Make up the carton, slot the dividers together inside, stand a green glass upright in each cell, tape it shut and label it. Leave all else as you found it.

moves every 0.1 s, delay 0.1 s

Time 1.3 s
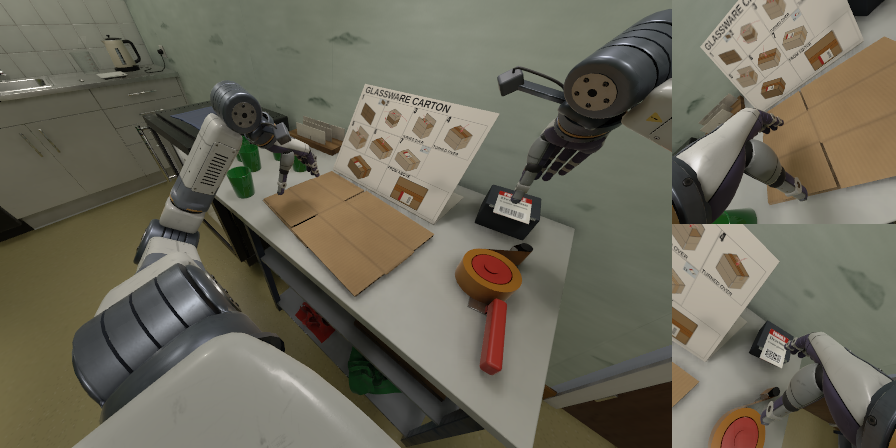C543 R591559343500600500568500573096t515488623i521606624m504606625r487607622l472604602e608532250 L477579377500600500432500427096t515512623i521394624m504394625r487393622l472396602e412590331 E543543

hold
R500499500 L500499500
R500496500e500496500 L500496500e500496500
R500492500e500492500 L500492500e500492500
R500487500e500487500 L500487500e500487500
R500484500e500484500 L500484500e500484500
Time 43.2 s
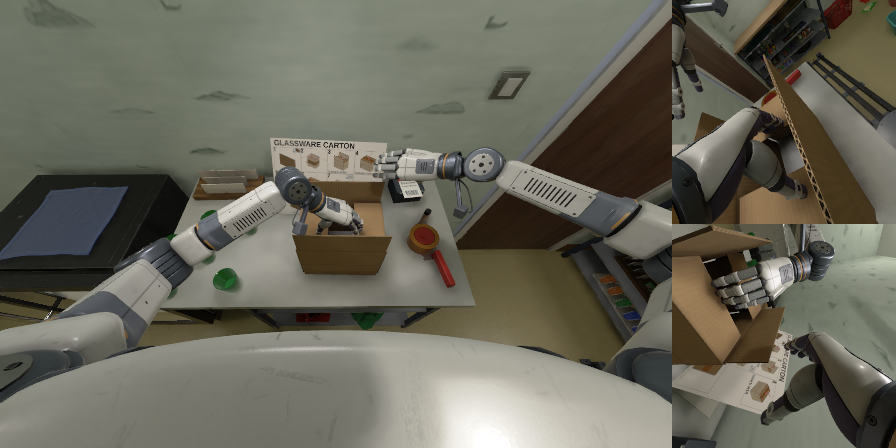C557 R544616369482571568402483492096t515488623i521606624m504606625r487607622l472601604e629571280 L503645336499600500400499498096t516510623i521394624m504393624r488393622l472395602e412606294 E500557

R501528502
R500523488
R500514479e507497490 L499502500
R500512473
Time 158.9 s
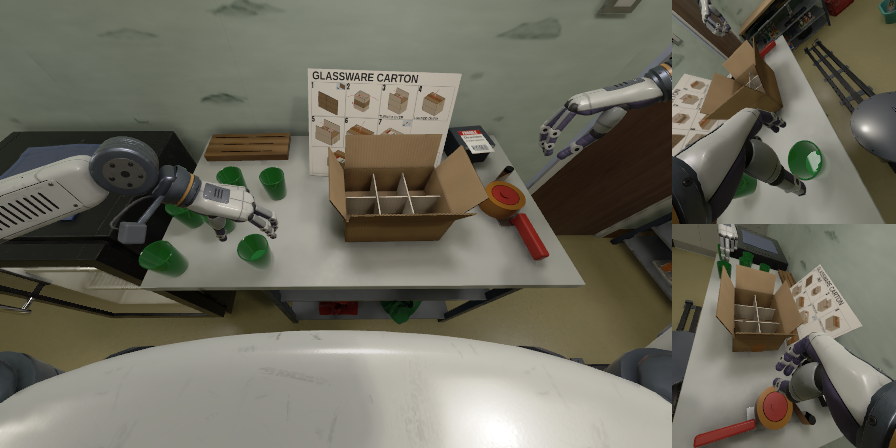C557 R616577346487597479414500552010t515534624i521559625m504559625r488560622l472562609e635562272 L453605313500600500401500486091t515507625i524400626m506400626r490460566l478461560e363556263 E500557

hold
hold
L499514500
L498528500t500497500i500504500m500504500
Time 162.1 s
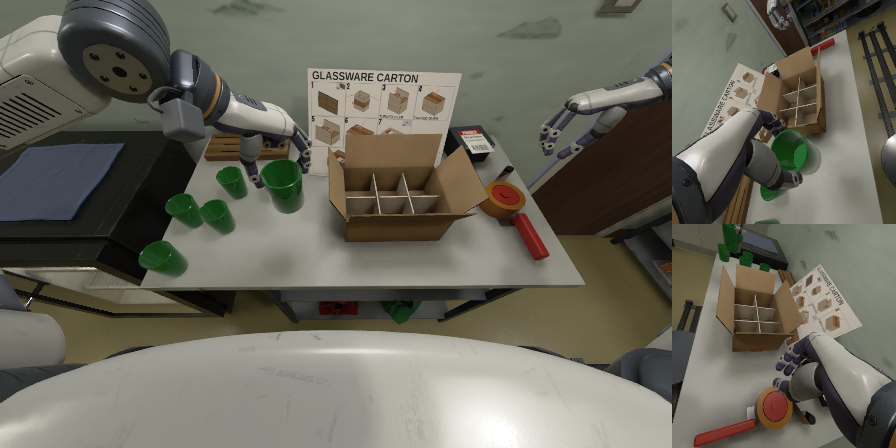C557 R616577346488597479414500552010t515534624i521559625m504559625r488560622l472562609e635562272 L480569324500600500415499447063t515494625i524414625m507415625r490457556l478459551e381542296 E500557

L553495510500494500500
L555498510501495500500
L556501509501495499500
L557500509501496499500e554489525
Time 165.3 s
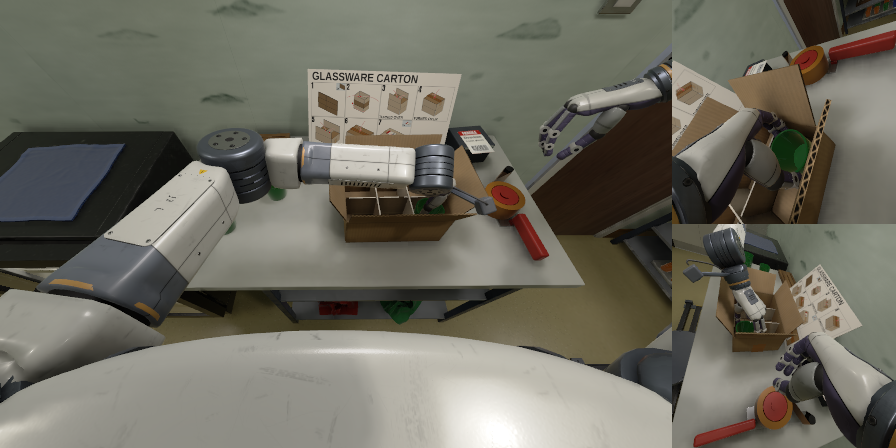C557 R616578346488597479414500552010t515534624i521559625m504559625r488560622l472562609e634562272 L562617338500600500432500426063t515494625i524414625m507415625r490457556l478459551e461565321 E500557

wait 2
L500501500t501483499i499508500m500508499
Lt500494500i500503500m500503500
Lt500501500i500499500m500499500
Lt500503500i500497500m500497500
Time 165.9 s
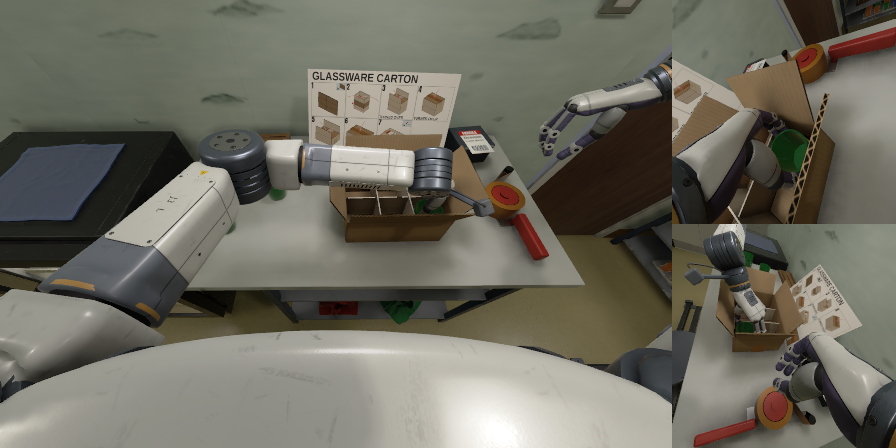C557 R616577346488597479414500552010t515534624i521559625m504559625r488560622l472562609e635562272 L562618338500600500432500426064t515494625i524414625m507415625r490457556l478459551e461565321 E500557

Li500497500m500497500
hold
L500497500
L500480500t500499500i500498500
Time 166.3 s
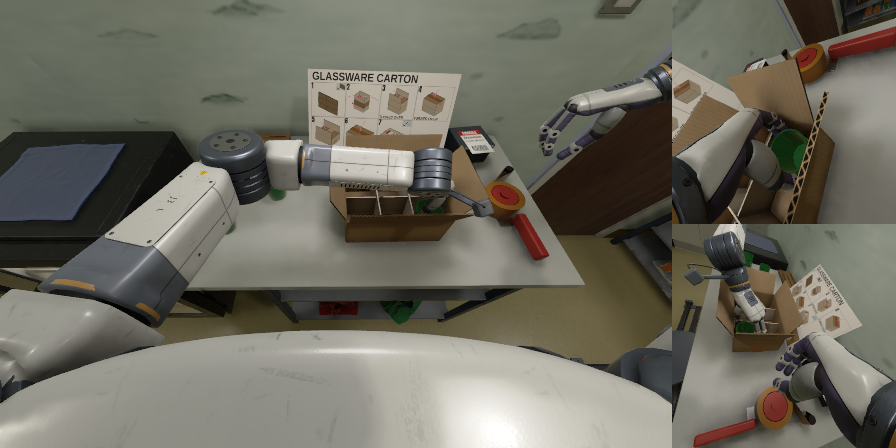C557 R616577346488597479414500552010t515534624i521559625m504559625r488560622l472562609e635562272 L561618338500600500432500426069t515497624i524412625m507412625r490457556l478459551e461565321 E500557

L501461500t500501500i500496500m500498500
L500448500m500496500r500501501l500501501e500470504
L499444500t500503500i500496500m500495500r500501502l501502503e499461504
Re500500500 L494448501i500498500r500502506l501502505e495455503
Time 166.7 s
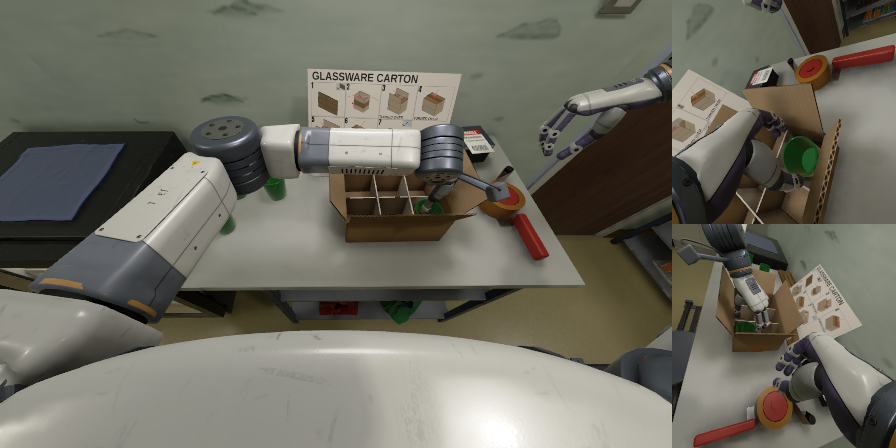C557 R616577346488597479414500552010t515534624i521559625m504559625r488560622l472562609e634562272 L561608338500600500432500426072t515497624i524409625m507411625r490457556l478459551e461559322 E500557

L487455504r500501504e488458502
Re500497498 L473468509500500501500r500501506e475469502
L460483512501500502500r500501505l500500502
L451492516
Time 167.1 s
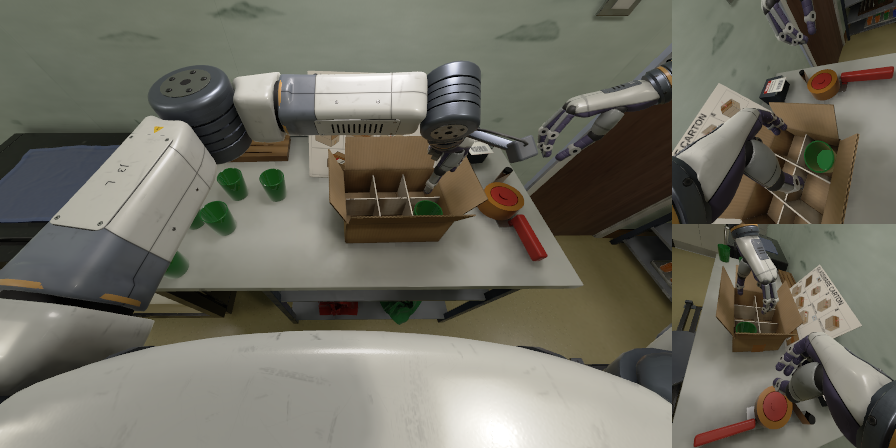C557 R616578346487597479414500552010t515534624i521559625m504559625r488560622l472562609e634562272 L558589339500600500432500426078t515500624i524407625m507407625r490459561l479461556e455544324 E500557

L446496518501500501500t500502500i500498500m500497500l500500502
L444500517501500502500r500500501
L444499517502500502500l500500502e450500494
L444499517502500502500e451499491
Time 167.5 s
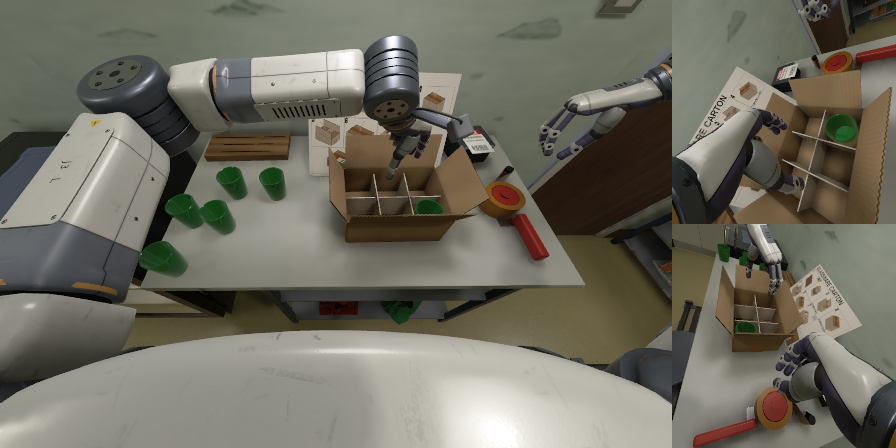C557 R616577346487597479414500552010t515534624i521559625m504559625r488560622l472562609e634562272 L535585346498600503432500426081t515501624i524405625m507405625r490460565l478461558e436543324 E500557

L445499517501500502500e452499488
L444500518501500502500e452501485
L444500518501500502500t500502500i500497500m500498500
L444499517502500502500
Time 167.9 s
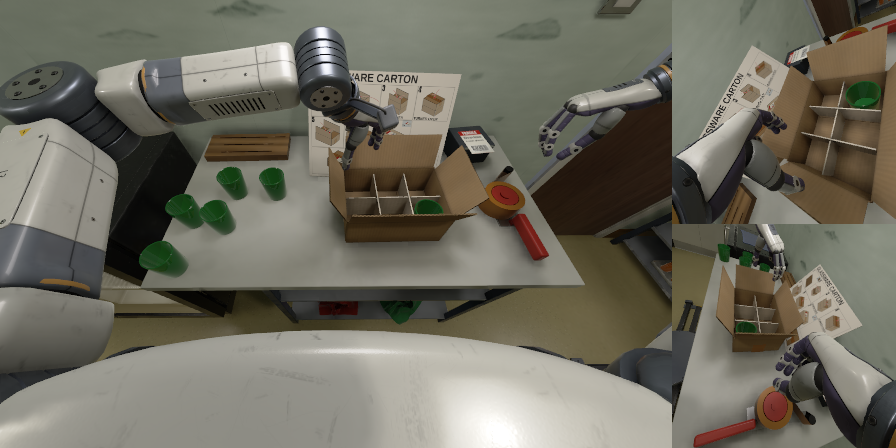C557 R616578346487597479414500552010t515534624i521559625m504559625r488560622l472562609e634562272 L512584353495600505432500426082t515502624i524405625m507404625r490460566l478461559e416543319 E500557

L445499516501500502500
L446501517501500502500
L447505517501500502500e465503477
L450513515
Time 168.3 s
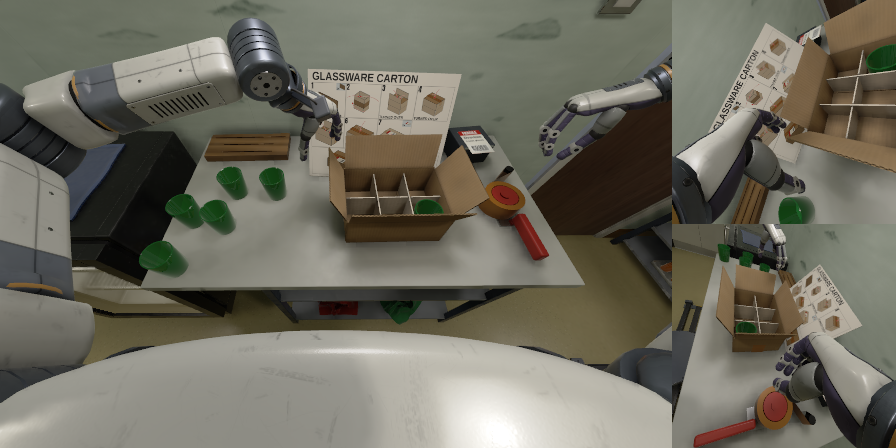C557 R616577346487597479414500552010t515534624i521559625m504559625r488560622l472562609e634562272 L489584361493600507432500426087t515504624i524402625m507402625r490460566l478461559e399545311 E500557

L451521514501500501500t500503500i500498500m499497500
L454530512
L457536511t500502500
L459540510
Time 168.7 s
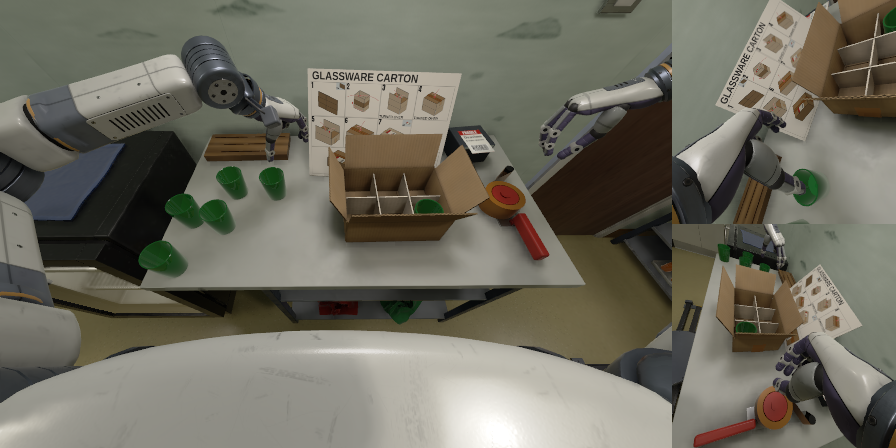C557 R616577346487597479414500552010t515534624i521559625m504559625r488560622l472562609e634562272 L472590366492599508432500427090t515506624i524401625m506401625r490460566l478461559e386549302 E500557

L462538509e484512482
L474525506
hold
hold
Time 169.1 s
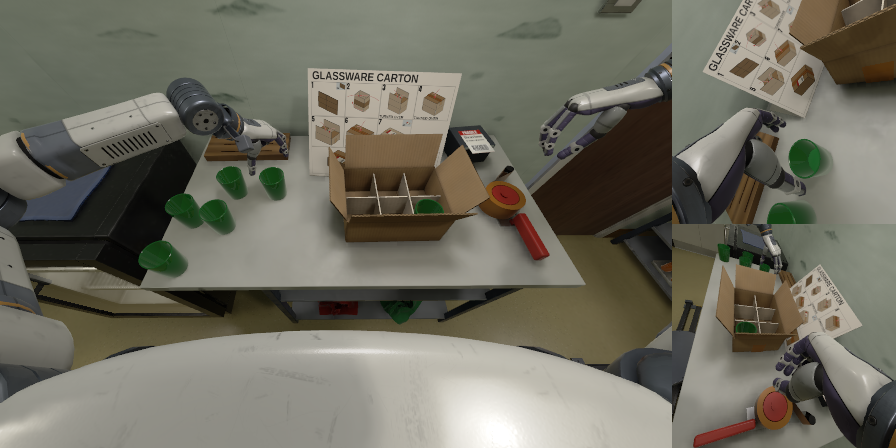C557 R616577346488597479414500552010t515534624i521559625m504559625r488560622l472562609e635562272 L455606370491599508432500427092t515507624i524400625m506400625r490460566l478461559e380554295 E500557

hold
hold
L500515500
L500529500t500496500i500504500m500504500
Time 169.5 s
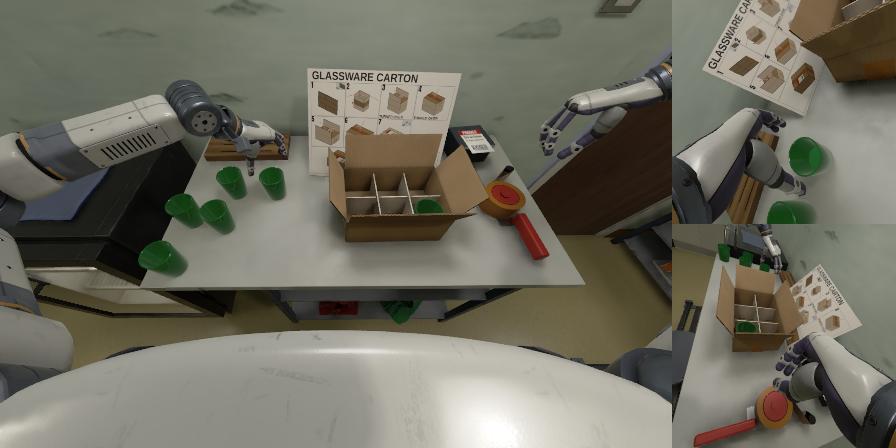C557 R616577346488597479414500552010t515534624i521559625m504559625r488560622l472562609e634562272 L454606370491599508432500427092t515507624i524400625m506400625r490460566l478461559e380554295 E500557

L500534500t500494501i499503500m500503500
L500527501t500497500i500503500m500504500
L500516500t500494501i500503500m500504500
Lt500500499i500501500m500501500
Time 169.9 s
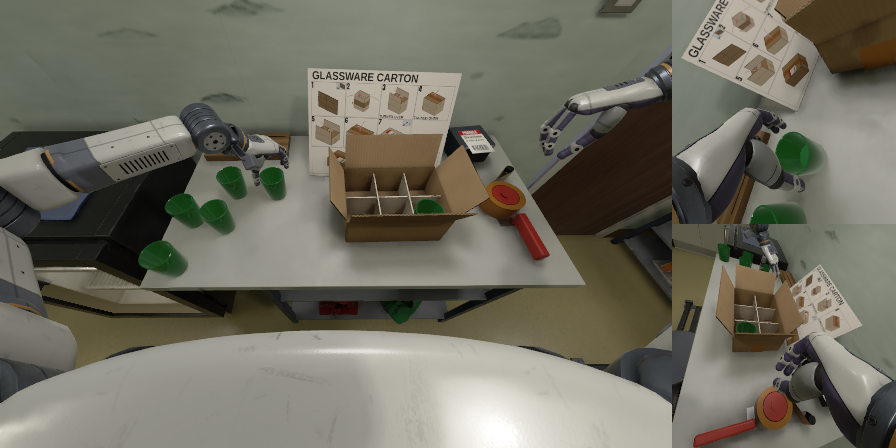C557 R616577346488597479414500552010t515534624i521559625m504559625r488560622l472562609e634562272 L454617370491599508432500427084t515502625i524403626m506403625r490460566l478461559e381559295 E500557

Lt500494500i500503500m500504500r500500499
L500500500t500498499i500505500m500506500r500500501
Lt500490500i500511500m500512500
Lt500498500i500501500m500501500r500500501
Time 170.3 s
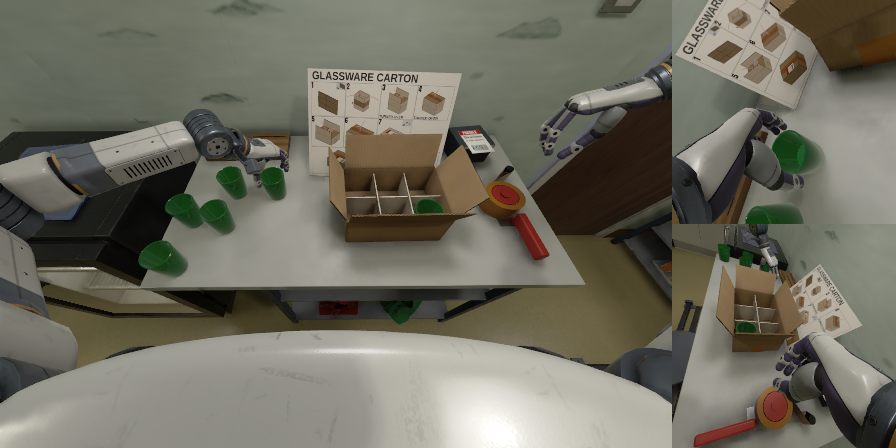C557 R616577346488597479414500552010t515534624i521559625m504559625r488560622l472562609e634562272 L454619370491599508432500427075t515498625i524407626m506408625r490460565l478461559e381560295 E500557

Lt500491500i500503500m500503500r500500498l501500499
Lt501484499i499505500m500505499r500500497l501500497
Lt501478499i499509500m500510499r500500497
L500496500t501481499i499509500r500500497l501500497
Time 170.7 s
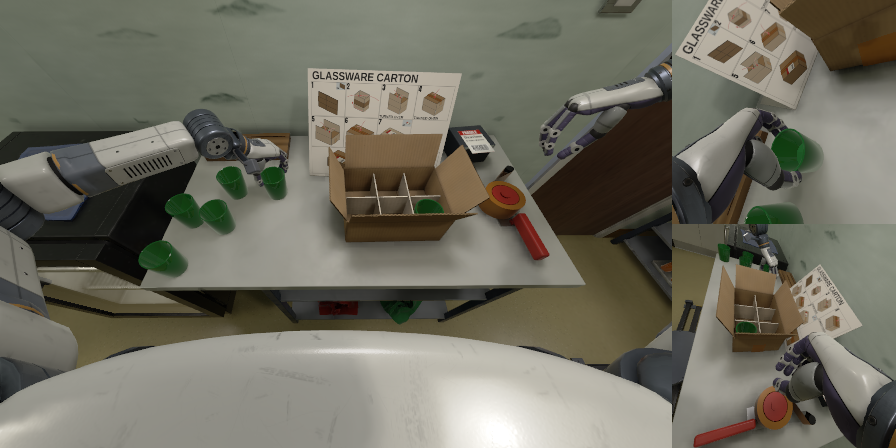C557 R616577346488597479414500552010t515534624i521559625m504559625r488560622l472562609e634562272 L454619370491599508432500427064t515491625i524412626m506412625r490460564l479461557e381560295 E500557

L500478500t501479497i499513499m500513498r500500497l501499498
L500457500t501479497r500500497l501499498
L501445500r500500497l500500498e499478501
L503445499i500511500r500500497l500500498e501476503
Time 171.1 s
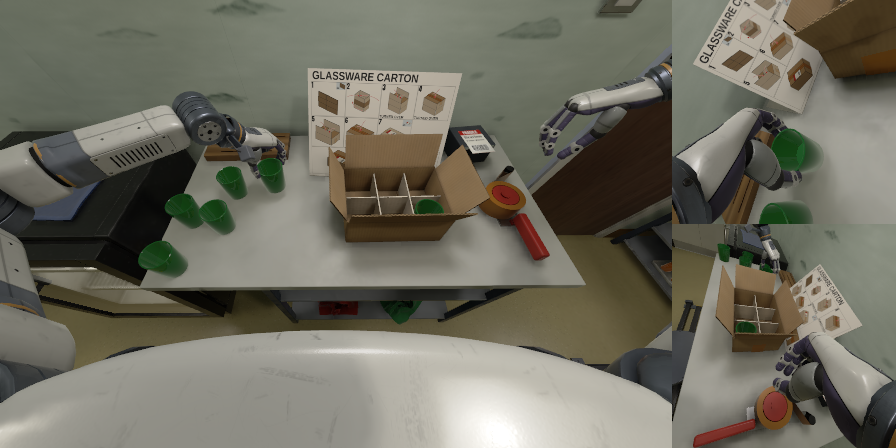C557 R616577346488597479414500552010t515534624i521559625m504559625r488560622l472562609e634562272 L454608370491599508432500427063t515492624i523414625m506414625r490460561l479460555e380557294 E500557

L509446498e503477506
L516452496r500499498l500499498e508480509
L526454494
L532458492
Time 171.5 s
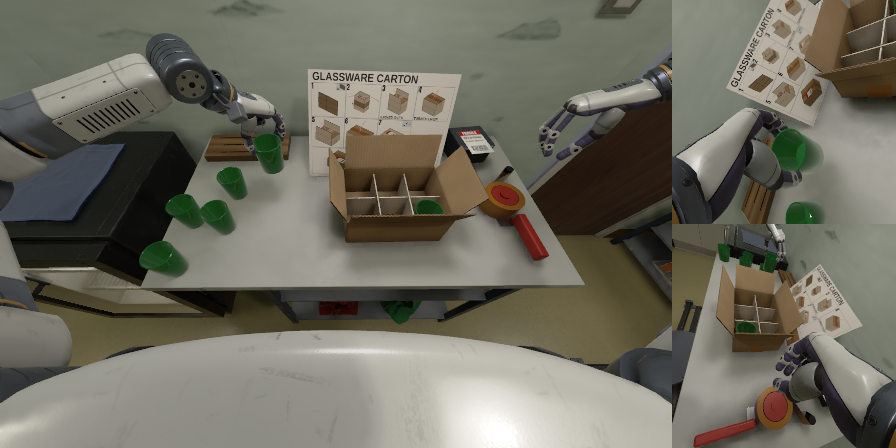C557 R616578346488597479414500552010t515534624i521559625m504559625r488560622l472562609e635562272 L459588369491599508432500427063t515491624i524413625m506414625r491460558l479460552e381548296 E500557

L536459491m500511499r499499499l500499499
L537460491
L540466492
L543474494r500499499e530479520
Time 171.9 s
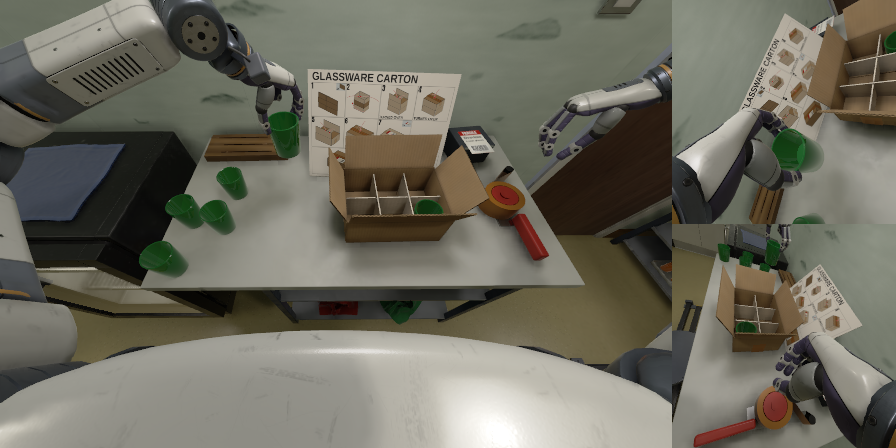C557 R616578346488597479414500552010t515534624i521559625m504559625r488560622l472562609e634562272 L473571365491599508432500427063t515491624i524413626m506414625r490459557l478458551e389541303 E500557

L549485495
L552494496
L555499497
L554500498
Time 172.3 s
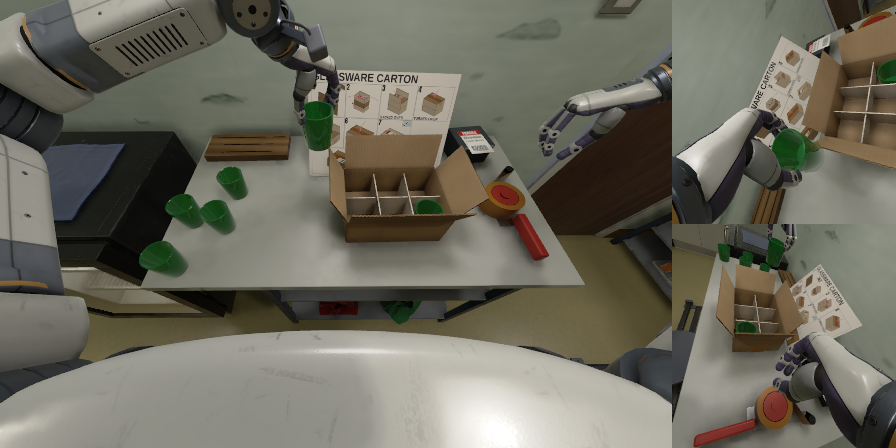C557 R616578346488597479414500552010t515534624i521559625m504559625r488560622l472562609e634562272 L493566363491599508432500427063t515491624i524413626m506413625r490458556l478458551e403534312 E500557

L556500497e546490517
L556500497
L556500497
L555500497
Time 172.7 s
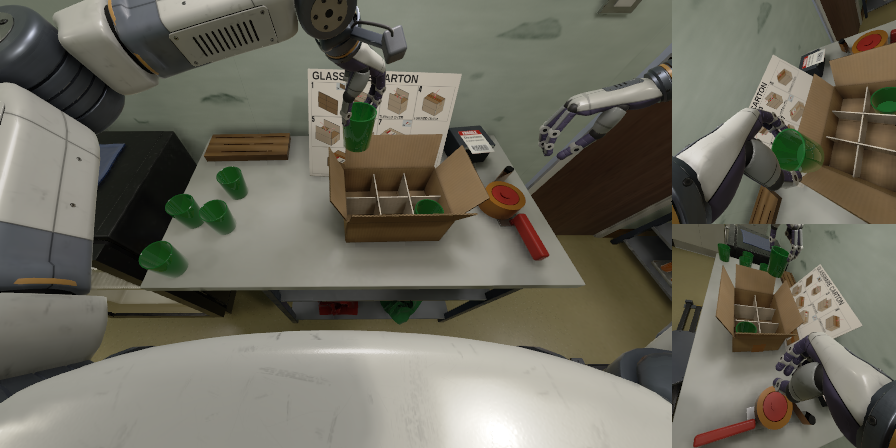C557 R616577346488597479414500552010t515534624i521559625m504559625r488560622l472562609e634562272 L513566362491599508432500427063t515491624i524413626m506413625r490458556l478458551e421531319 E500557

L554500497
L554500497e552494503
L555500497
L554501497
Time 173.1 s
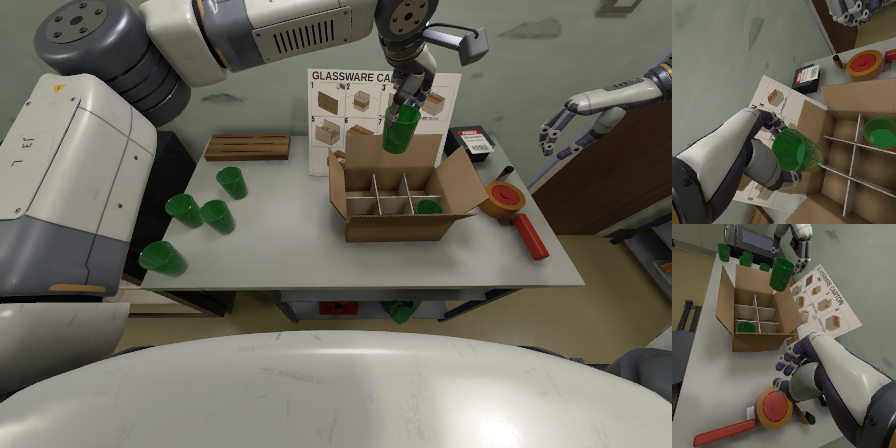C557 R616577346488597479414500552010t515534624i521559625m504559625r488560622l472562609e634562272 L535566361491599508432500427063t515491624i524413626m506414625r490458556l478458551e442529322 E500557

L550505497
L543511498
L530524498
L518537499e516517500
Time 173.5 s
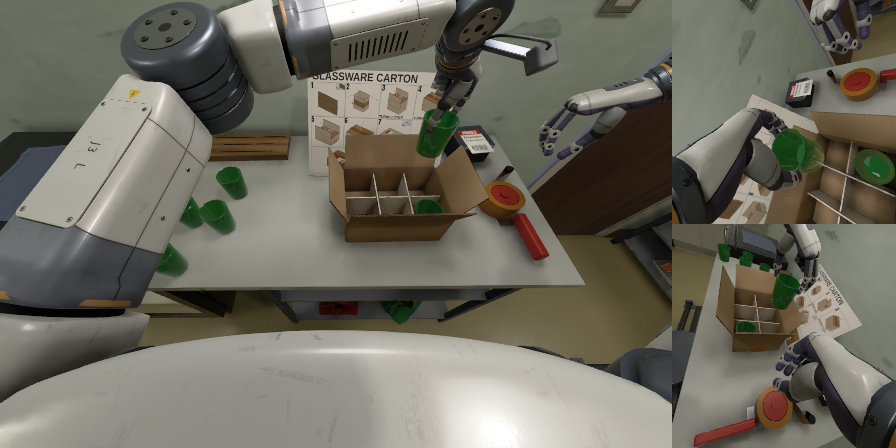C557 R616577346488597479414500552010t515534624i521559625m504559625r488560622l472562609e634562272 L556568360491599508432500427063t515491624i524413626m506413625r490458556l478458551e462530320 E500557

L507546500e505521503
L502549500e499521503
L499532500500500500500e500515503
L499512500
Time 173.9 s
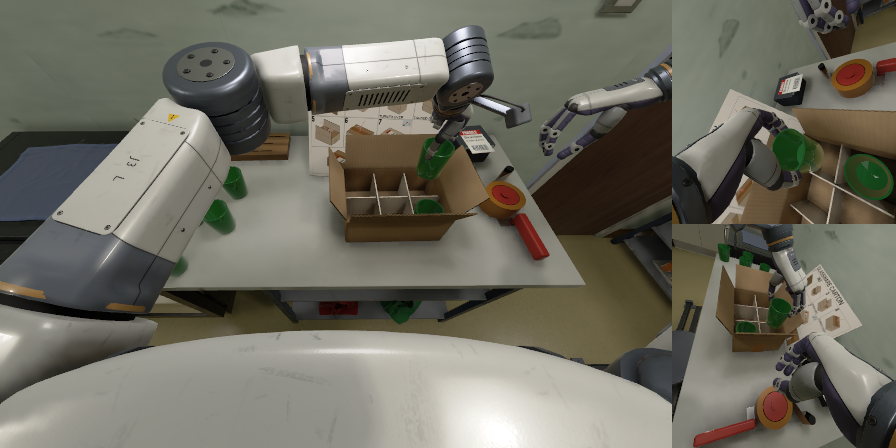C557 R616577346488597479414500552010t515534624i521559625m504559625r488560622l472562609e634562272 L561588360491599508432500427063t515491624i524413626m506413625r490458556l478458551e467538321 E500557

hold
hold
hold
hold
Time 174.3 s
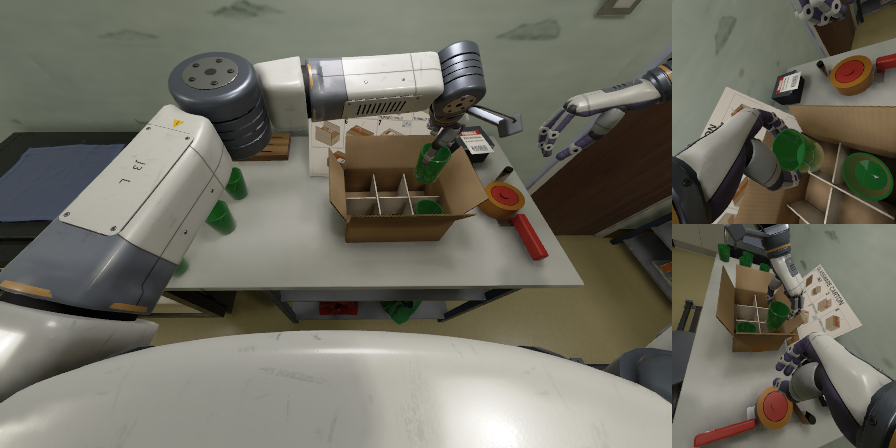C557 R616578346488597479414500552010t515534624i521559625m504559625r488560622l472562609e634562272 L561590360491599508432500427063t515491624i524413626m506413625r490458556l478458551e467541321 E500557

L501517501
L502536500e501524501
Re500501500 L501547500e502536501
L500546500e500536500
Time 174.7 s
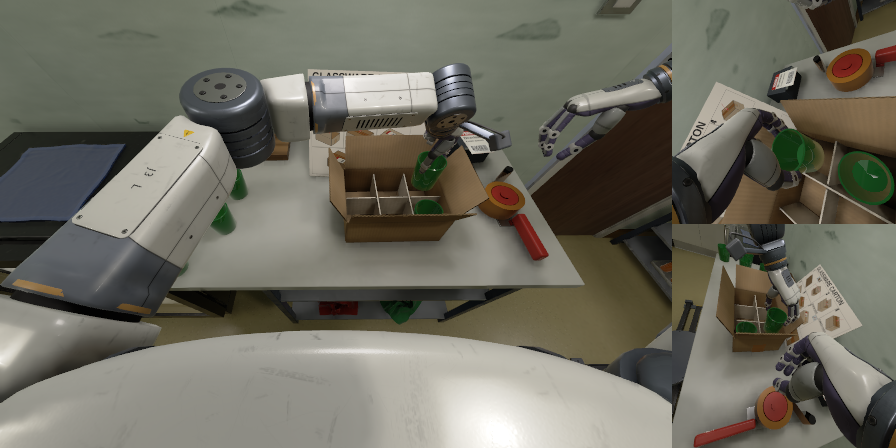C557 R616578346488597479414500552010t515534624i521559625m504559625r488560622l472562609e634562272 L561599360491599508432500427063t515491624i524413626m506413625r490458556l478458551e467545322 E500557

L500541500e500536498
L500535499e500531497
L500525499e502520498
L500517500
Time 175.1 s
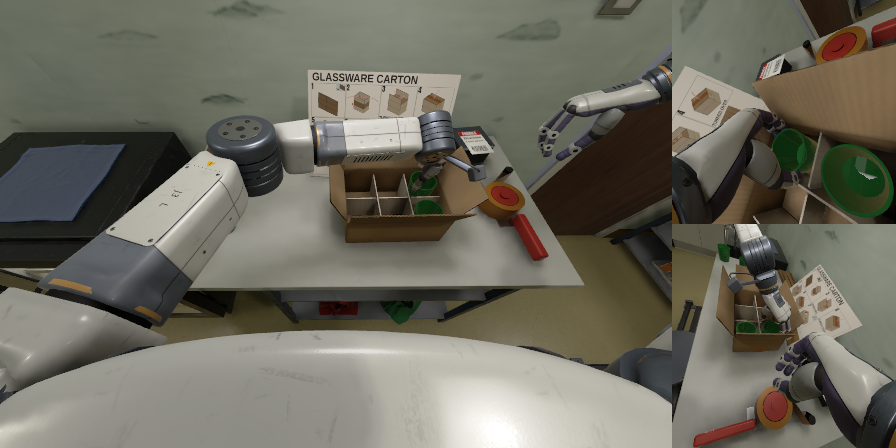C557 R616578346488597479414500552010t515534624i521559625m504559625r488560622l472562609e635562272 L561615360491599508432500427063t515491624i524413626m506414625r490458556l478458551e467559321 E500557

L500509501
hold
hold
hold
Lt500488499i499505500m500505499
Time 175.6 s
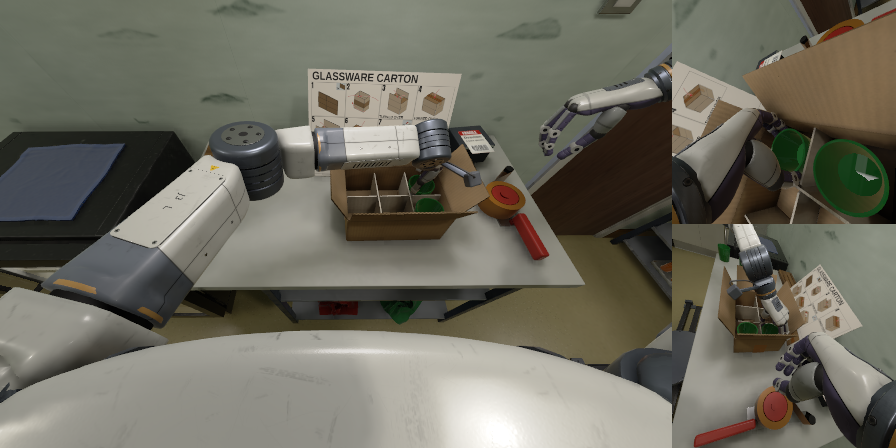C557 R616577346488597479414500552010t515534624i521559625m504559625r488560622l472562609e634562272 L561617360491599509432500427063t515492624i524414626m506414625r490458556l478458551e467562321 E500557

Lt501500500i500500501m500501500
Lt500502500i500498500m500498500
Lt500503500i500496500m500496500
hold
hold
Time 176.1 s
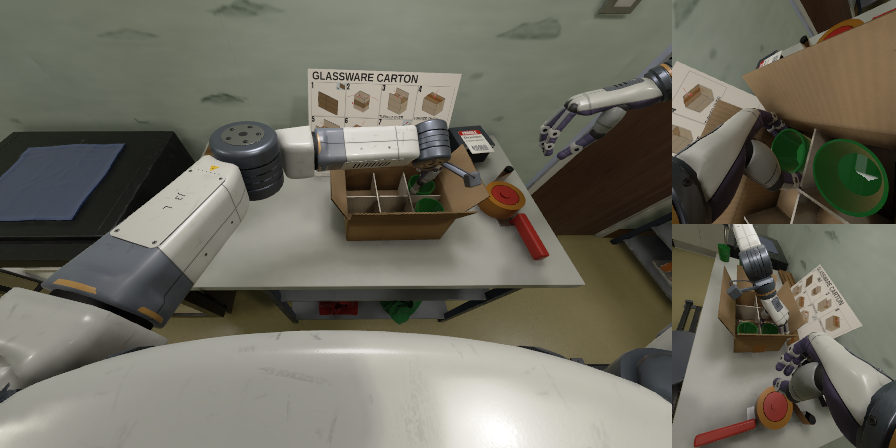C557 R616577346488597479414500552010t515534624i521559625m504559625r488560622l472562609e634562272 L561617360491599509432500427067t515494624i524412626m506413625r490458556l478458551e467562321 E500557

L501490501t500501500
L501472501m500497500
L501454501t500503500i500496499m500495500r500500503l500500502
L499447500i500499500m500497500r500501504l500501503e500470503
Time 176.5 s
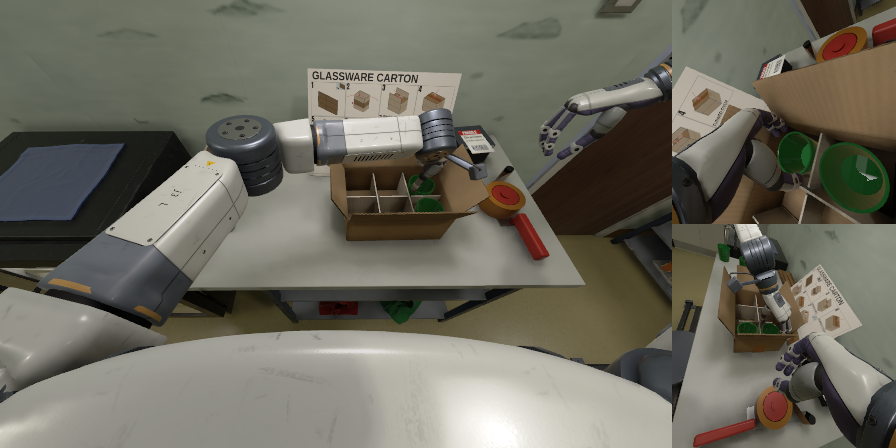C557 R616577346488597479414500552010t515534624i521559625m504559625r488560622l472562609e634562272 L561610360491599508432500427071t515496624i524409626m506409625r490458556l478458551e467559321 E500557

L497447498t500504500i500498500m500498500r500503505l501503504
L492450497500502500500r500501505l501502505
L482461494499504500500r500500504l500500503e477474504
L470474490498507500500r500499503l500500503e464476506
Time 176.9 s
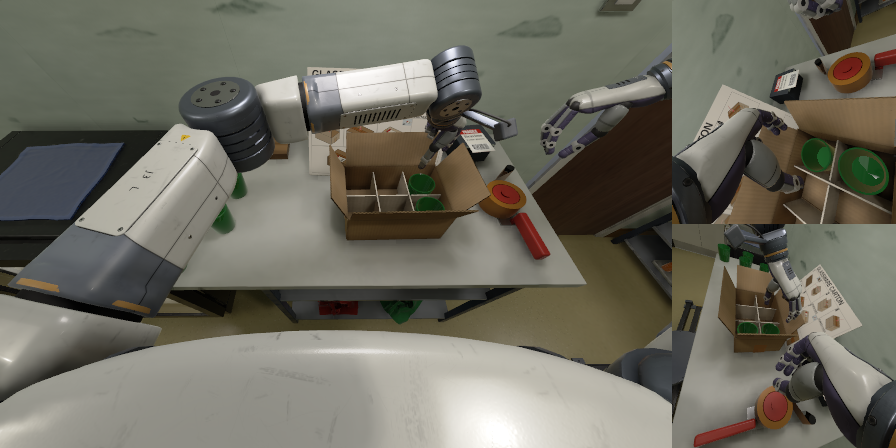C557 R616576346487597479414500552010t515534624i521559625m504559625r488560622l472562609e634562273 L559589359491599509431500428078t515500624i524407626m506407625r490460563l479461556e465547322 E500557

L458486486498510499500r500500502e449485506
L450495483498512499500r500500502
L446499482497513499500t500502500i500498500m500498500l500500501
L445499481497514499500r500500501l500500501
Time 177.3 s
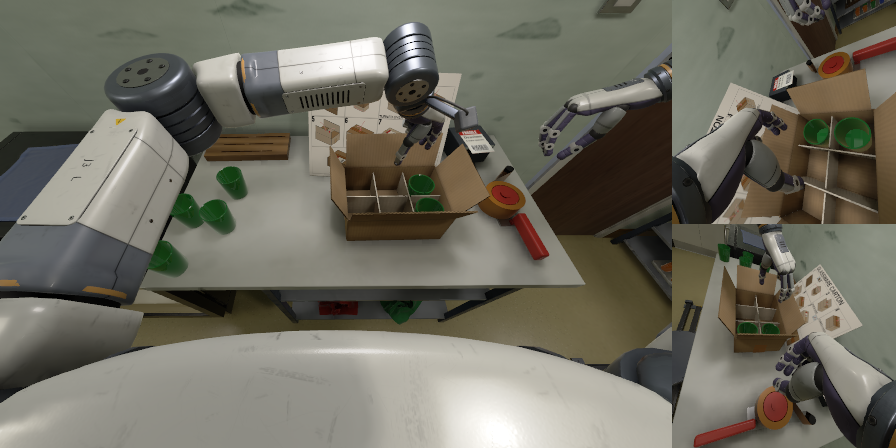C557 R616577346487597479414500552010t515534624i521559625m504559625r488560622l472562609e634562272 L542584353493599508421500438078t515500624i524407626m506407625r490459565l479461558e447542324 E500557

L446500481497514499500e438506491
L446500481497514499500
L446499481497513499500
L445500481497514499500
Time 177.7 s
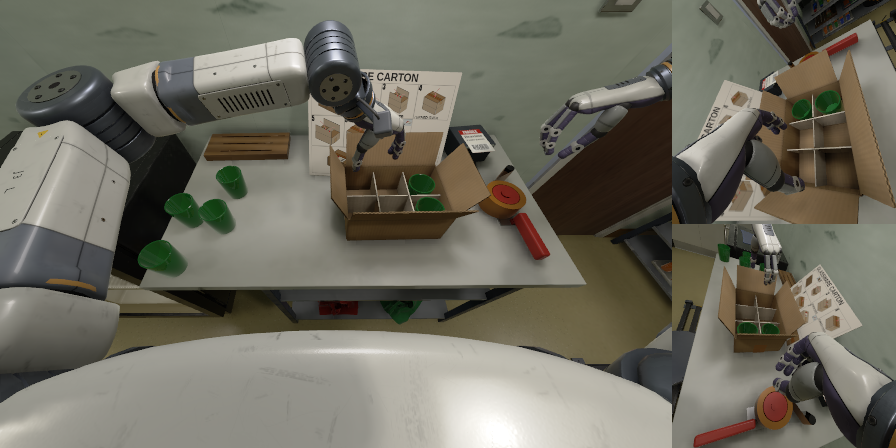C557 R616577346487597479414500552010t515534624i521559625m504559625r488560622l472562609e634562272 L520583346497600505411499454082t515502624i524405626m506405625r490459566l478461559e422544321 E500557

L445501481498514500500t500502500i500497500m500497500
L445500482497514500500
L445500481497513499500m500498500e450507468
L445501481497513499500
